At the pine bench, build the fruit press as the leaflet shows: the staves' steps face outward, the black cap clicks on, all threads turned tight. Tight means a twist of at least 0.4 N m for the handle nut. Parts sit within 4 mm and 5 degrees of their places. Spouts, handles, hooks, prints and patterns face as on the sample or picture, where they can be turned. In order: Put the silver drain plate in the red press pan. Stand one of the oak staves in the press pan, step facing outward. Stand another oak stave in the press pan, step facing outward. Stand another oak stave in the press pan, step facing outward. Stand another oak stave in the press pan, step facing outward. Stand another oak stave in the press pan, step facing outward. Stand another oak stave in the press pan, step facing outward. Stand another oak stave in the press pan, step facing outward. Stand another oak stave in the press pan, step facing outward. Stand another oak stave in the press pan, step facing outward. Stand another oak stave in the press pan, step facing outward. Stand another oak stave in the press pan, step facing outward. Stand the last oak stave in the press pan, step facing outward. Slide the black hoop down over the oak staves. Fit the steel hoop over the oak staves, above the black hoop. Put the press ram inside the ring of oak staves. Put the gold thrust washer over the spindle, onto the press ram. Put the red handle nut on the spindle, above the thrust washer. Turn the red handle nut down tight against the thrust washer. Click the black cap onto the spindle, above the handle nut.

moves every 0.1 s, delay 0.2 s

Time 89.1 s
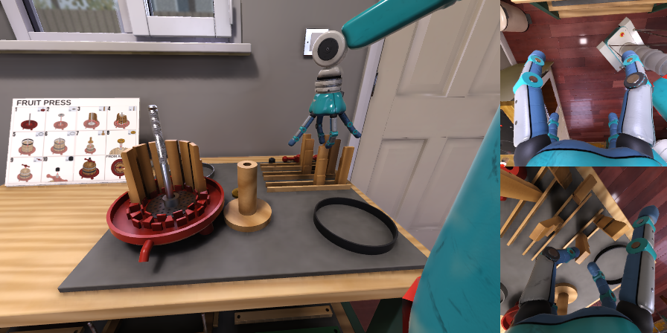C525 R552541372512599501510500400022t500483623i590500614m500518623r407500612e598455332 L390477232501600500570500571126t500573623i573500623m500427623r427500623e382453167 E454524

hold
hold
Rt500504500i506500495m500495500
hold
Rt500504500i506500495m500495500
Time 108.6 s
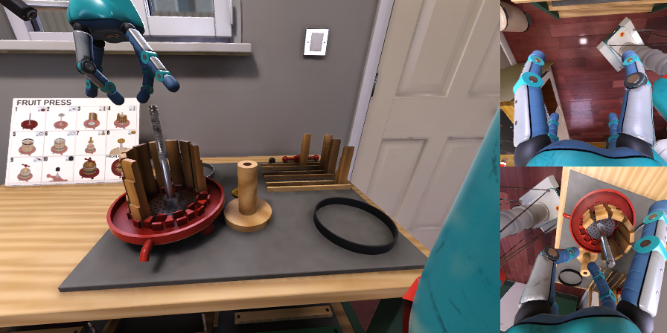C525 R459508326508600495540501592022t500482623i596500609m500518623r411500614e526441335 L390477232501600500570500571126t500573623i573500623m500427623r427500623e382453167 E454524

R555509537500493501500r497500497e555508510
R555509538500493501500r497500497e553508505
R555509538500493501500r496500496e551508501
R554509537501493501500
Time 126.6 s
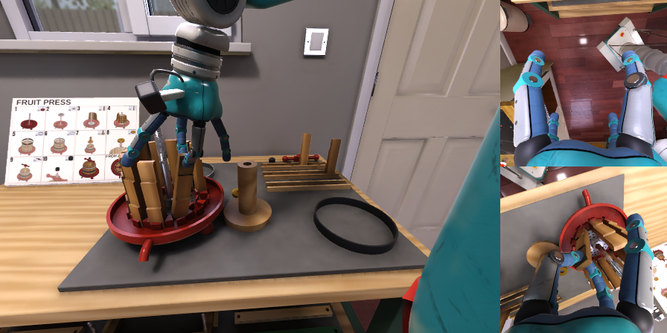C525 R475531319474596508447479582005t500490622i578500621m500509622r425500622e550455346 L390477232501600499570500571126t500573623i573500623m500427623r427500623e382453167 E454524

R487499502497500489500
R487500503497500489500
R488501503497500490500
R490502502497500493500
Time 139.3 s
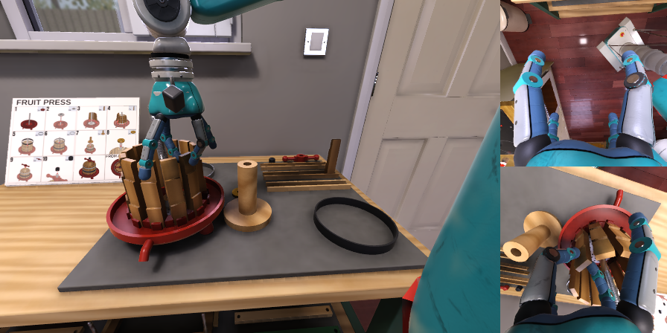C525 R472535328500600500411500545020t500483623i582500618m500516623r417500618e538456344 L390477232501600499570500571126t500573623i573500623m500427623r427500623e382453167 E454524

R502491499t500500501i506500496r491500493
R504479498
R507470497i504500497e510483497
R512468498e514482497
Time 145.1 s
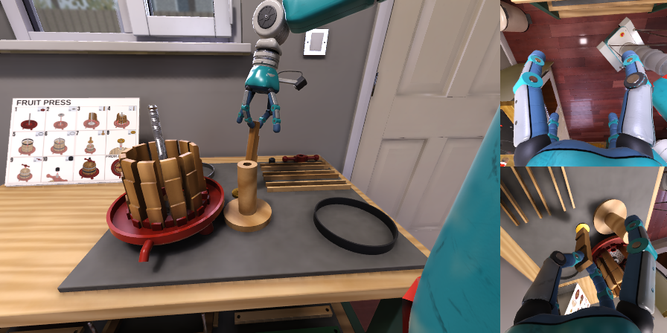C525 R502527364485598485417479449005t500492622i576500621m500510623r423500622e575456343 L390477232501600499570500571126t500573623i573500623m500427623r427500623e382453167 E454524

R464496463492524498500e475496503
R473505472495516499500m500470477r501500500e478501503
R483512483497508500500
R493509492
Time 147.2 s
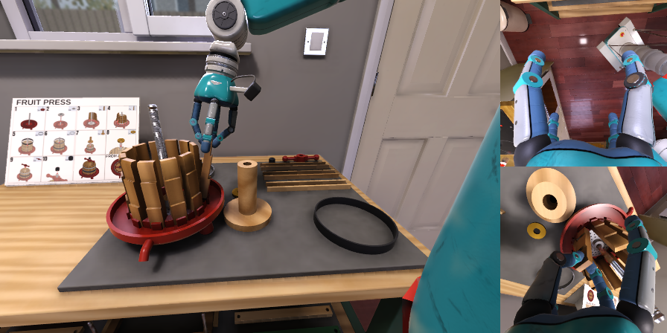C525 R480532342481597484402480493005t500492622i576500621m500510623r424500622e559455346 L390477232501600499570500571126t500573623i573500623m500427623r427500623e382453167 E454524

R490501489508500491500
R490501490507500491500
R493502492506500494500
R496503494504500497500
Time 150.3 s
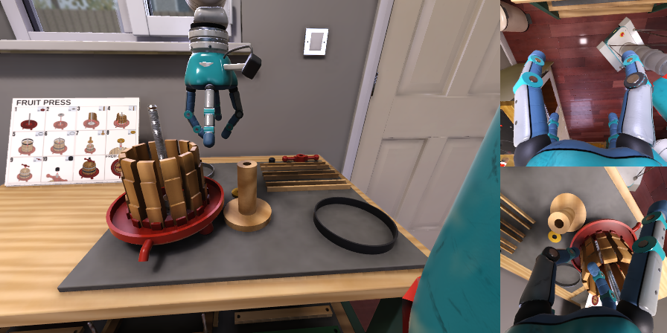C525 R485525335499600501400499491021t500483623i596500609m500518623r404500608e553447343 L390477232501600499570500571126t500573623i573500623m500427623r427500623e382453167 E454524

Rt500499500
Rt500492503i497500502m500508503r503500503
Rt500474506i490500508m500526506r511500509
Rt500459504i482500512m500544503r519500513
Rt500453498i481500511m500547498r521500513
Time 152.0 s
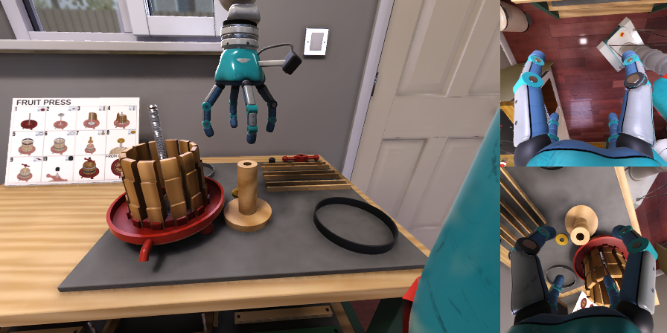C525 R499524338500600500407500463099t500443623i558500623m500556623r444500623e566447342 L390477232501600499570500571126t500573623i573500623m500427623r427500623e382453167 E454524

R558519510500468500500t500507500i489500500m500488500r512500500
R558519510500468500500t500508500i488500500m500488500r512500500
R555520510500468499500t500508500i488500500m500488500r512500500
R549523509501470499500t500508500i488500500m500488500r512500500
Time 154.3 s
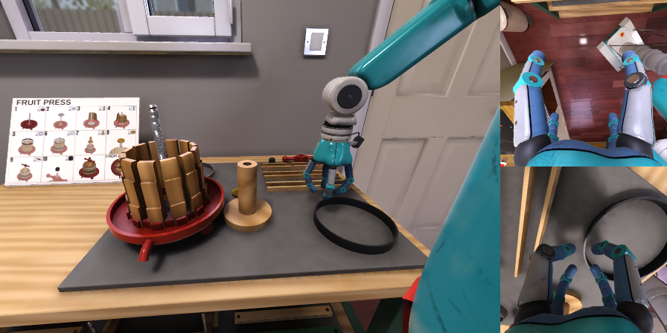C525 R546562347500600500475500403036t500475623i524500623m500524623r476500623e598459333 L390477232501600499570500571126t500573623i573500623m500427623r427500623e382453167 E454524

Li514500493r486500493
Li514500492r486500492
Li514500491r486500491
Li511500492r489500492
Li509500493r491500493
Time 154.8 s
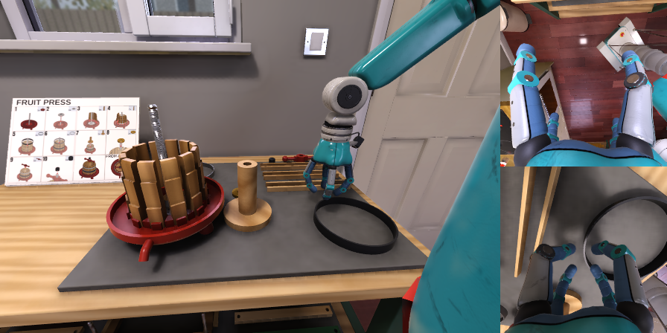C525 R546562347500600500475500403036t500475623i524500623m500524623r476500623e598459333 L390477232501600499570500571126t500573623i585500617m500427623r415500617e382453167 E454524

Li506500495r494500495
hold
R501503500
R502510500e491501506
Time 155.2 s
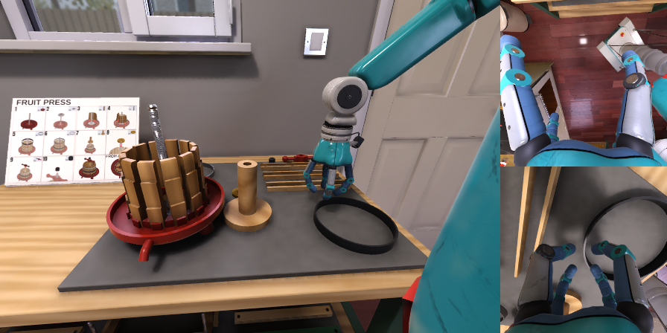C525 R546562347500600500475500403036t500475623i524500623m500524623r476500623e598459333 L390477232501600499570500571126t500573623i595500609m500427623r405500609e382453167 E454524

R502514500e490503507
R501514500
R501510500
R500504500
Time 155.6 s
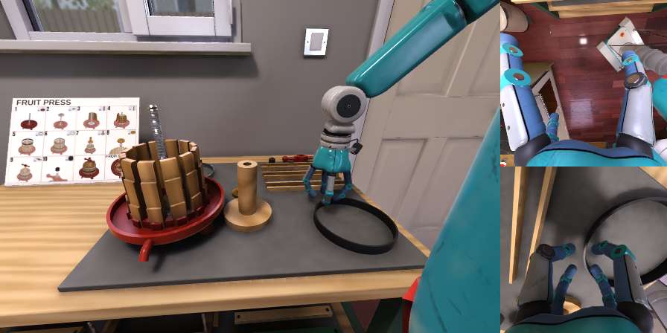C525 R547567347500600500475500403036t500475623i524500623m500524623r476500623e595459335 L390477232501600499570500571126t500573623i596500609m500427623r404500609e382453167 E454524

hold
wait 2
Rt500506499i495500500m500496500r504500500
hold
Rt500505500m500495500r504500500
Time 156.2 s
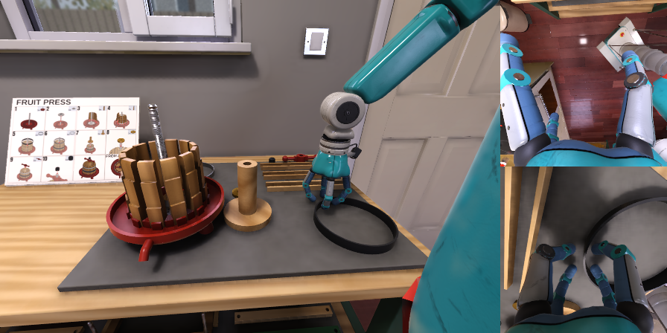C525 R547569347500600500475500403036t500475623i524500623m500524623r476500623e593461336 L390477232501600500570500571126t500573623i596500609m500427623r404500609e382453167 E454524

Rt500504500i495500500m500495500r504500500
Rt500504500i495500500m500495500r504500500
Rt500505500i495500500m500495500r504500500
Rt500504500i495500500m500495500r504500500
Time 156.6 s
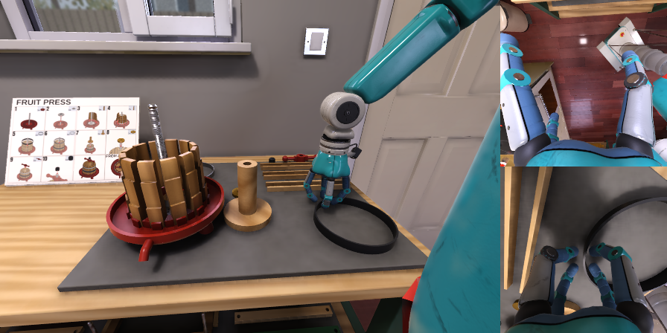C525 R547569347500600500475500403025t500481623i520500623m500520623r479500623e593461336 L390477232501600499570500571126t500573623i596500609m500427623r404500609e382453167 E454524

Rt500504500i495500500m500495500r504500500
Rt500504500i495500500m500495500r505500500
Rt500504500i495500500m500495500r505500500
Rt500504500i494500500m500495500r505500500
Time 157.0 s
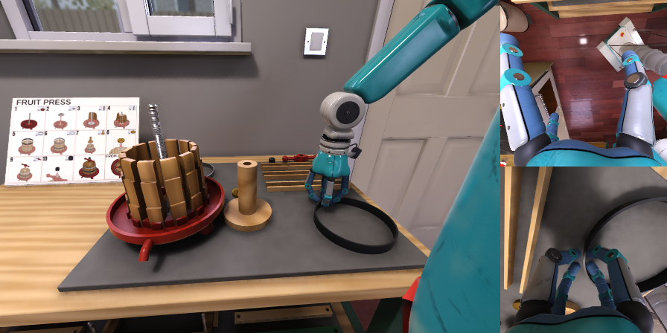C525 R547569347500600500475500403015t500486623i514500623m500515623r484500623e593461336 L390477232501600499570500571126t500573623i596500609m500427623r404500609e382453167 E454524

Rt500504500i499500500m500494500r505500500
Rt500505500m500500499r505500500
Rt500499500i501500499r505500500
Rm500501499r506500499
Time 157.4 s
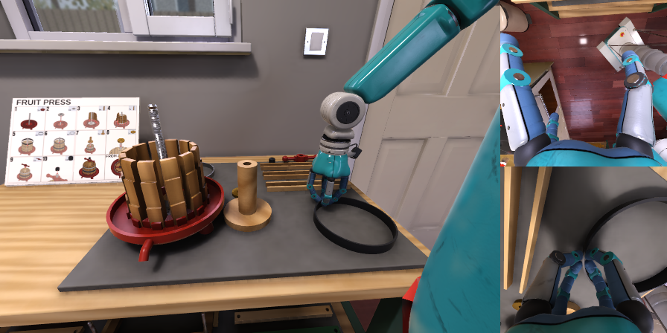C525 R547569347500600500475500403006t500490623i510500624m500510624r489500623e593461336 L390477232501600500570500571126t500573623i596500609m500427623r404500609e382453167 E454524

Rt500512492i481500489m500480489r516500489
Rt500524484i467500475m500466475r530500474
Rt500530475i460500460m500459460r538500459
R501491500i463500463m500462462 L505503505503504499500e500499499
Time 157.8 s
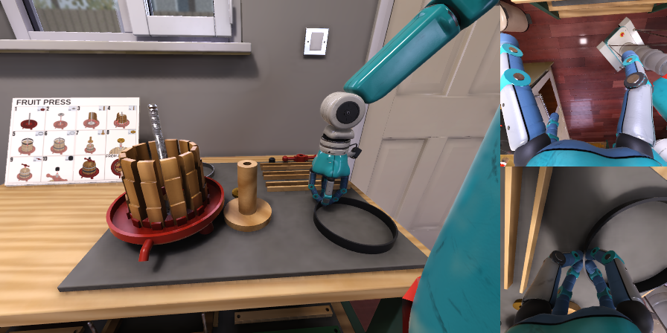C525 R547569347500600500475500403005t500491623i510500623m500510623r493500624e593461336 L390477232501600499570500571126t500573623i596500609m500427623r404500609e382453167 E454524

R501479499 L512512516507510497500e500499499
R499468499m500462461r537500461 L518519524510515495500e500500500
R496459500500502500500t500527477 L520522528512517495500e498507503
R486453500499507500500 L520522529513517496500e496514505
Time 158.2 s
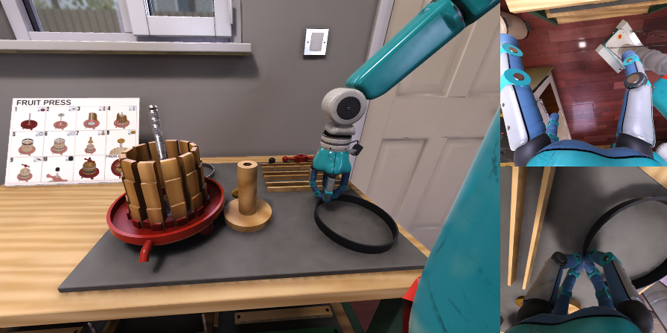C525 R547566347500600500475500403000t500494621i507500622m500507622r493500622e595459335 L392480235503600504575495566126t500573623i596500609m500427623r404500609e382453167 E454524

R470452500499513500500 L520523529514517496500
R459453502499516500500 L520524529515518497500
R453455502499518500500 L520524530515517498500e495528511
R452457502499518500500 L521523529515516498500e496528511
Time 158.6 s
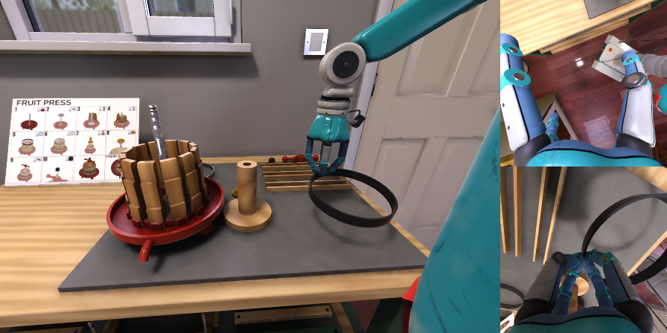C525 R540547347500600500465500406000t500494621i506500622m500507622r493500622e600455330 L401490249513597521588479542126t500573623i596500609m500427623r404500609e381458169 E454524

R451458502499518500500 L521524529516516499500
R451458502499518500500i464500465m499462460 L521524529516516500500
R452458502499518500500 L521524529516516501500
R452457502500517500500 L521524529517515502500
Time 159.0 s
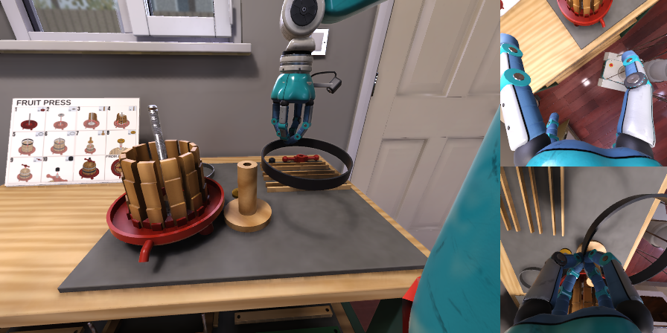C525 R519529349500600500441500419000t500494621i506500622m500507622r493500622e587451337 L411501262523590538595470513126t500573623i596500609m500427623r404500609e379470174 E454524

R452457502500517500500t499527478i464500464m499462460e456483505 L521524529518514502500
R452457502499518500500t499527477m499462459e455482501 L521524529518514503500
R453458502499518500500t499527477m499462459e455483498 L520523529518513504500
R452461502499519501500t499527477m498462459 L521523529518512504500
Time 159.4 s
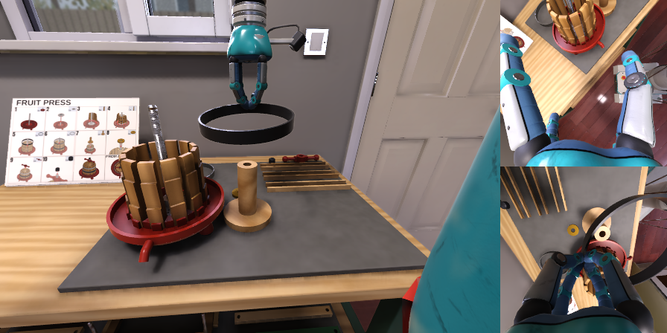C525 R498511350500600501421500438000t500494621i506500622m500507622r493500622e569444341 L420512276532578553595473483126t500573623i596500608m500427623r404500609e380483180 E454524

R450466502500521501500t499527477m498462459 L521524529518512504500
R457490502500519500500t499527478m498462459r536500462 L520524528518511505500
R471524502500511500500t499527478m498462459 L519522527518509505500
R487548502500505500500t499527478m498462459e484519506 L515515520513506504500
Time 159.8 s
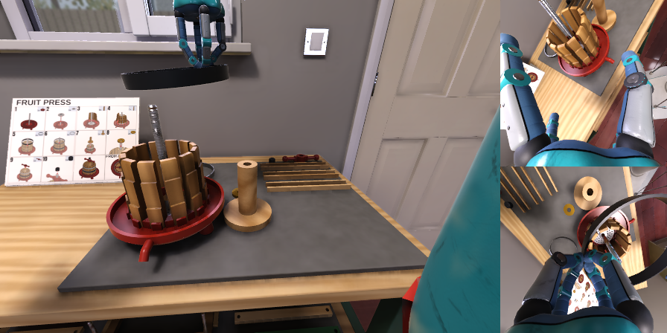C525 R476495352500600500407500464000t500494621i506500622m500507622r493500622e547438339 L430522289540564566590486459126t500573623i596500608m500427623r404500609e384497187 E454524

R496553501t499527478m498462459r537500461e492520507 L508506509506503502500
R500546499500501501500t499527477m498462459r537500460e496520507
R501537499t499527477m498462458e497516505
R501523500t499527478m498462459r537500461
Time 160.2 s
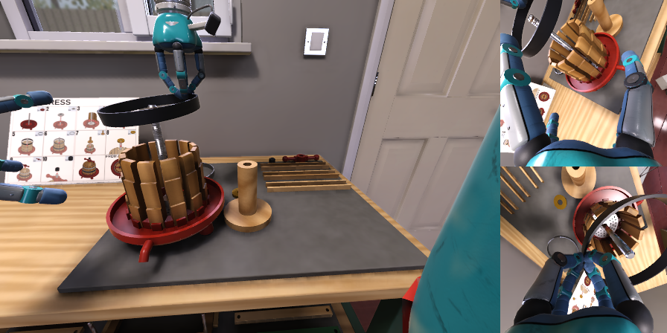C525 R467512352501600500403501475000t500494622i506500622m500507622r493500622e538445340 L436529298543553573586500449126t500573623i596500608m500427623r404500609e388506191 E454524

R501508499t499527477m498462458
R501499499t499527477m498462458
Rt498527478i465500465m498462459
R501497500499500501500t498527478m498462459
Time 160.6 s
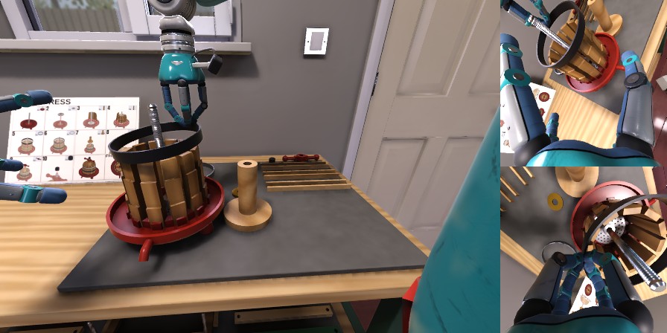C525 R468523352501600500403501475000t500494622i506500622m500507622r493500622e537449342 L436529298544553573586500449126t500573623i596500609m500427623r404500609e388506191 E454524

R501498499t498527478m497462458
Rt498527478m497462458
Rt498527478m497461458
Rt498527477m497461457 L501497499
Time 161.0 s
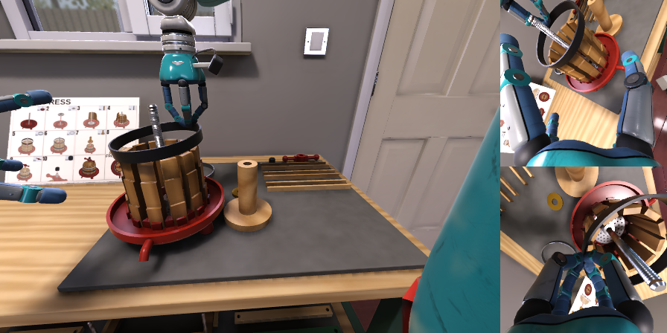C525 R468523352500600500403500475000t500494622i506500622m500507622r493500622e537449342 L436529298544553573586500449126t500573623i596500608m500427623r404500609e388506191 E454524

Rt498527477m497461457
Rt498527478m497461458
Rt498527478i465500466m497461458r537500462
Rt498527478m497461458
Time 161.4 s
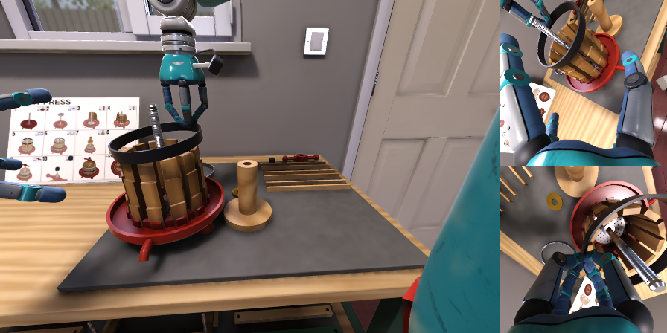C525 R468523352500600500403500475000t500494622i506500622m500507622r493500622e537449342 L436529298544553573586500449126t500573623i596500608m500427623r404500609e388505191 E454524

R500498499499500501500t498527477m497461457r537500461 L502498501t500496500m500504500
R500500500498500502500t498527478m497461457 L508498510t500488500m500512500
R500502500496500503500t498527477m497461457 L514498521t500488500m500512500
R500504500495500504500t498526477m497461457 L518497528t500490500m500511500
R499504500495500505500t498526478m497461457 L519497530t500493500m500511500
R499503499496500505500t498526478i466500467m497461457r536500462 L519497529t500494500m500511500
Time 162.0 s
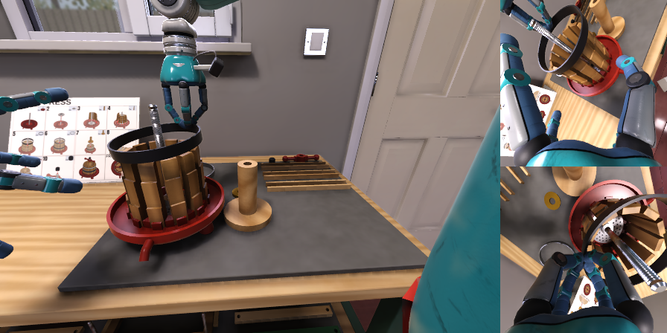C525 R467524352498600498403497475000t500494622i506500622m500507622r493500622e538450343 L439528303544553573586500449112t500563624i596500608m500437624r404500609e390506197 E454524

R500503499496500504500t498526478m497461457 L517497526t500495500m500511500
R500501499t498526478m497461457 L512497519t500495500m500511500
Rt498526478m497461457r537500461 L507498511t500494500m500510500
Rt498526478m497461456 L505498507t500492500m500504500
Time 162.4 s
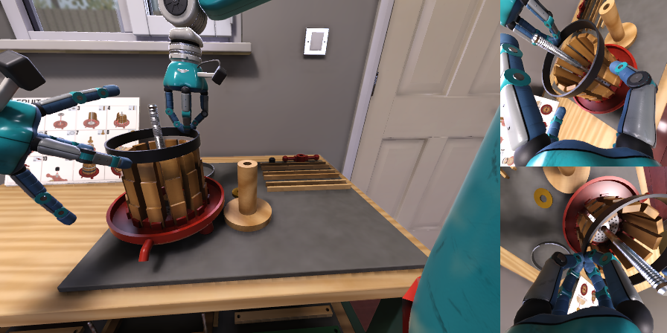C525 R466527352492599491404490476000t500494622i506500622m500507622r493500622e540453344 L446528316544553573586500449092t500555624i596500608m500449623r404500609e396505210 E454524

Rt498526478m497461456r536500462 L506498505t500492500m500499500
R500497498499500501500t498526478i466500468m497461456 L506498504t500492500
Rt498526478m497461456 Lt500498499m500511499
Rt498526478m497461456 Li498500502m500513499r502500502
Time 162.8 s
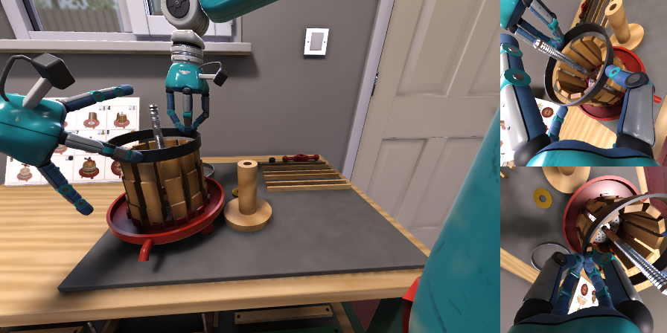C525 R467527353492599491403490476000t500494622i506500622m500507622r493500622e540454344 L448528320543553573586500450082t500547624i596500609m500452623r404500609e399504214 E454524

Rt498526478m497461456 Lt500501500i497500503m500514499r503500503
Rt499511494i479500483m497471474r525500481 Lt500498500i496500503m500511500r504500503
Ri508500500m499501497r512500492
Rm500508500
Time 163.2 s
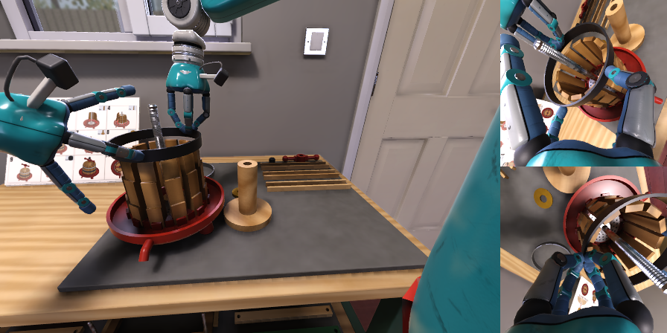C525 R467527353491599491403490476000t500494622i506500622m500507622r493500622e540454344 L448528320543553573586500450082t500548623i595500609m500452622r405500609e399504214 E454524

Ri519500506m500519506 Lt500497500i499500501r501500501
Ri519500506m500519506r511500493
Ri519500505m500519505r509500494
Ri520500503m500520503
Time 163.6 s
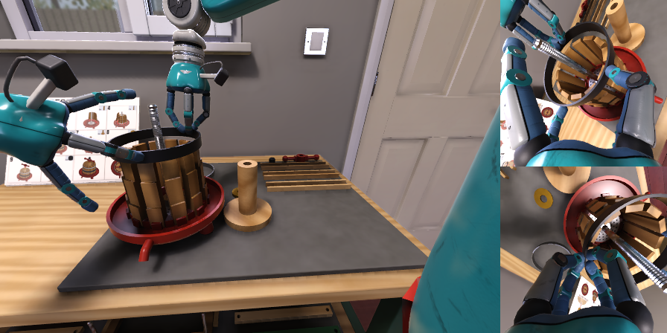C525 R467527353491599491403489476006t500495621i515500623m500515623r495500621e541454344 L448528320542554573587500450082t500548623i592500612m500453623r408500612e399504214 E454524

Rt500510494i520500501m500520501
Ri520500500m500520500
Ri520500499m500520499r510500493
R497499495i520500497m500520497
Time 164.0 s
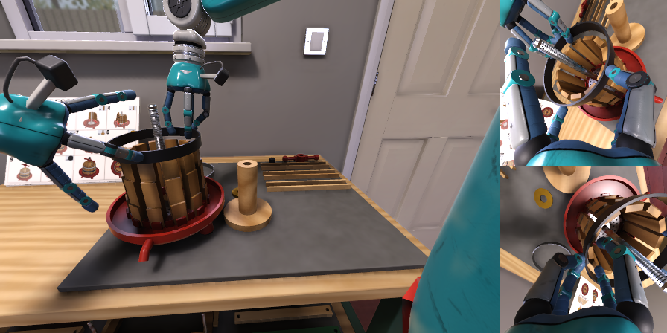C525 R467527353491599491403489477029t500495622i538500629m500538629r495500621e541454344 L448528320542554573587500450082t500548623i591500613m500453623r409500613e399504214 E454524

Ri520500496m500520496
R498499495500499500500i520500494m500520494
R498498495499499501500i519500493m500519493r511500493
R499499496494499503500i519500492m500518492 L506496501500501500500
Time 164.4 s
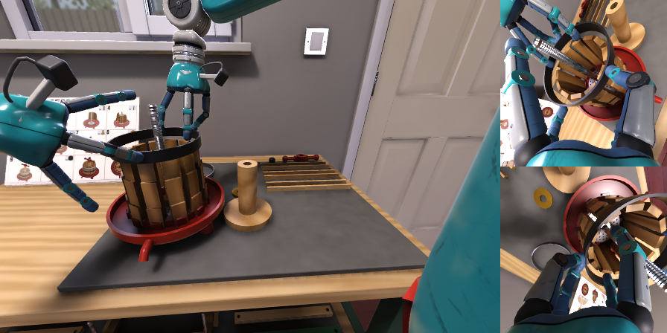C525 R467527353491599491403489477051t500495622i561500627m500560627r495500620e541454344 L448528320542554573587500450082t500548623i591500613m500453623r409500613e399504214 E454524

R500499497488500506500i517500490m500516491 L507496501499501500500
R500500498487500508500t500511494i514500491m500514491
R499499497487499508500i509500493m500511492 L505498502
R498499497487499508500i510500491m500511490 L505498501
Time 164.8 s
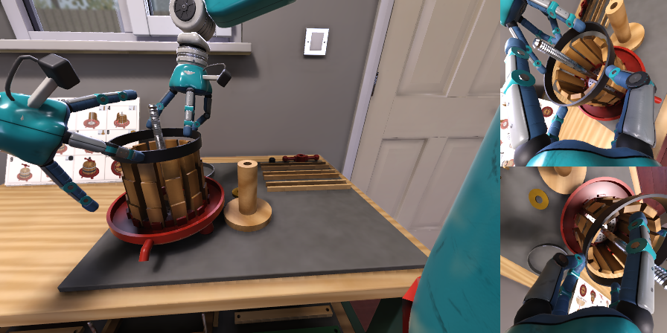C525 R468528353487598482404484478073t500496621i583500618m500582619r495500620e543456345 L448528320542555572587500450082t500548623i591500613m500453623r409500613e399504214 E454524

R498499497488500508500i508500493m500509492r511500492 L505498501501502499500
R499501497489500507500e503510502 L505500501
R499504496490499506500i504500497 L505503500
R498506496490499506500 L505505500
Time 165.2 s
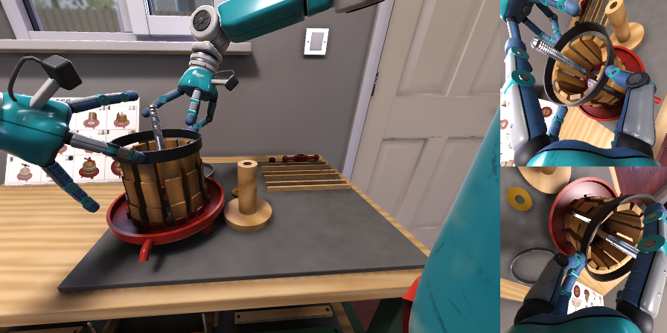C525 R468528354477591466406469482086t500495623i594500609m500594609r494500621e546462347 L448528320542555572587499450082t500548623i591500613m500453623r409500613e399504214 E454524

R498506497488499507500 L505505501
R499506497487500508500 L505505501
R499505497488500508500 L505504501
R498504496488500508500e500525501 L505503500
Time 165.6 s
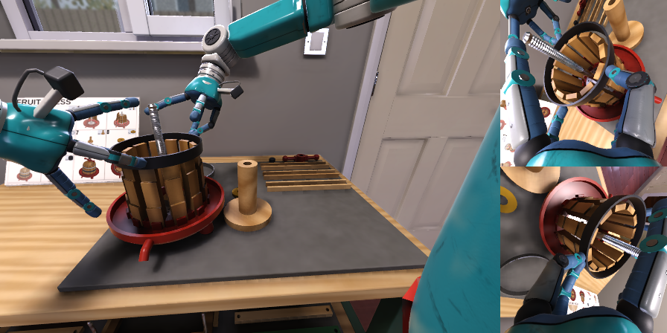C525 R468531354470582452410459487088t500495623i598500606m500596608r494500620e547468348 L448531320542555572587499450082t500548623i591500613m500453623r409500613e400506214 E454524

R498504496488499508500e498526500 L505502500
R499502496492499505500e500519499
Re498507500
R497498495499500501500
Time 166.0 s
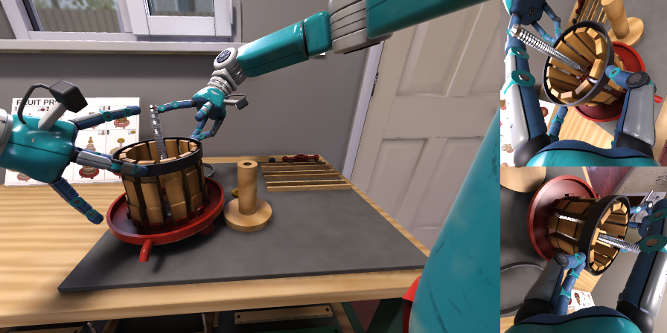C525 R468533354461569439415448496088t500495623i598500606m500596608r494500620e548478348 L448534320542555572587499450082t500548623i591500613m500453623r409500613e400507214 E454524

hold
L505498501
R497500494501500499500 L505502500503501499500
R496502492503500498500t500511494 L504506498505501498500
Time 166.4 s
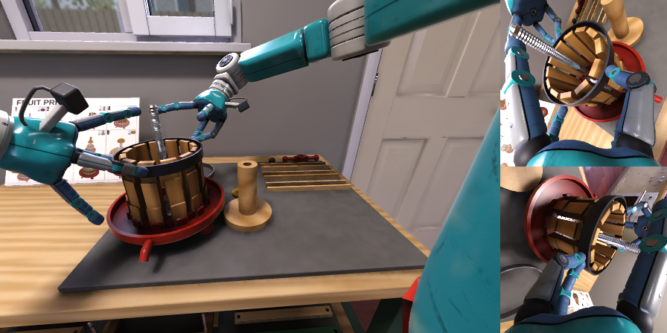C525 R468534354460567438415447497088t500495623i598500606m500596608r494500620e548480348 L448534320542555572587499450082t500548623i591500613m500453623r409500613e400507214 E454524

R496502492503499499500 L504505498
R498502493501499501500 L506502499502502500500
R500502495500500503500 L507499501502502502500
R501501495500500504500 L508498501502501503500
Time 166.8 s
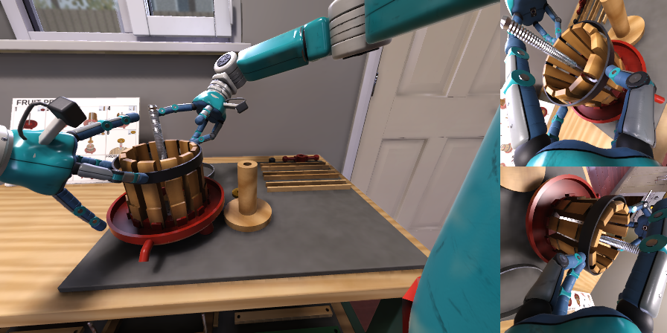C525 R468535354462570440414449495088t500495623i598500606m500596608r494500620e548479348 L448537319543552574587500450082t500548623i591500613m500453623r409500613e400510212 E454524

R500501496500499504500 L508497502501501503500
R499502497499499504500 L507496502500501503500
R499502497498500504500 L506496503499501503500
R498502497497500504500 L506497503499502503500
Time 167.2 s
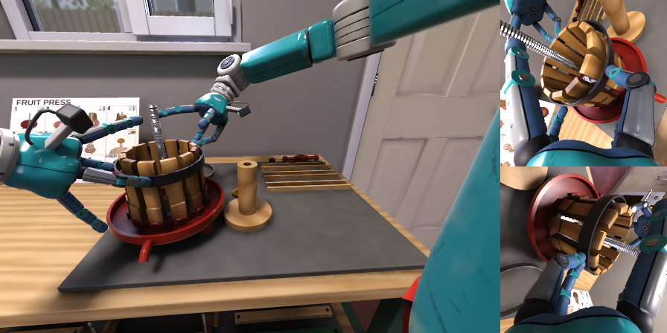C525 R469536354459569441417445494088t500495623i598500606m500596608r494500620e550480348 L449538319541552575587504450082t500548623i591500613m500453623r409500613e401510212 E454524

R498502497496499503500t500511494e496513499 L505496503499502502500
R497503497496499502500 L504496503498501502500
R496503496496499502500e495513498 L504496502497501501500
R495502496496500502500e495513498 L503496501497501500500
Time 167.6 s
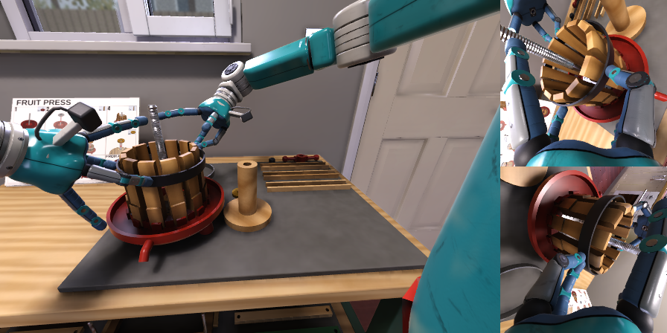C525 R469538355456565439419441496088t500495623i598500606m500596608r494500620e551484348 L449538320538556573586506450082t500548623i591500613m500453623r409500613e401508214 E454524

R495502495496500501500e494512498 L503496501497501499500
R495501495496499500500e492511497 L503496501497502499500
R496501494496499499500e491507498 L504497500498502498500
R496501493496500498500 L504497500498501498500
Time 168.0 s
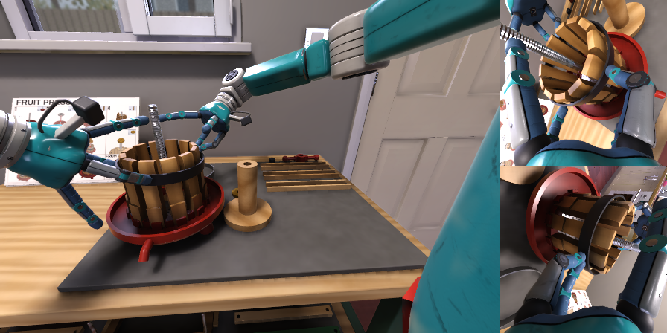C525 R468539355455562436420440499088t500495623i598500606m500596608r494500620e549488347 L448538321537560570587504450082t500548623i591500613m500453623r409500613e401506216 E454524

R497499493496500498500 L504498499498501497500
R497498493497499498500 L505497499499502496500
R497498493498499497500 L505498499499501496500
R497497494499499497500 L505498500500501497500
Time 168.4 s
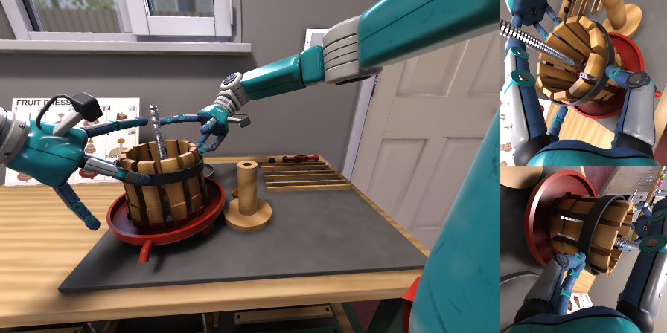C525 R468541355457560433418442502088t500495623i598500606m500596608r494500620e546490347 L448538320539562568587500450082t500548623i591500613m500453623r409500613e401505217 E454524

R498496494501500499500 L506500500502502498500
R498496495503500501500 L506501500504502499500
R498496495504500501500t500511494 L506501501506501500500
R497496495504499500500 L505500501505501500500
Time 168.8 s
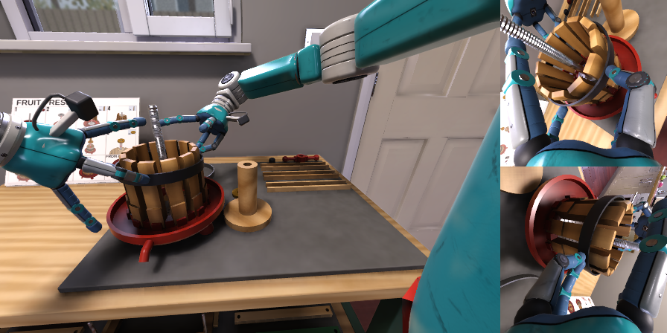C525 R468541354459562433416446501088t500495623i598500606m500596608r494500620e545489347 L448538320541561567587497450082t500548623i591500613m500453623r409500613e401506216 E454524

L505499501503502499500
hold
R498498495
hold
